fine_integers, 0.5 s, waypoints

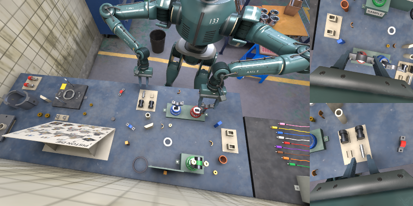R 403 -225 915, 41 10 -91, 26 -97 1, 32. L 457 174 1022, 33 10 -94, 24 -97 -2, 66. Base. Camera 814 56 1697, -37 -19 -91, -38 92 -4
40280,-22507,91463,-29958,-3999,-6581,3200,45668,17401,102242,-30133,-3634,-5325,6561,0,0,0

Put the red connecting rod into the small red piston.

40224,-22841,90648,-30003,-3965,-6573,3200,43449,14925,99933,-30211,-3658,-5336,5360,3,-1,-1
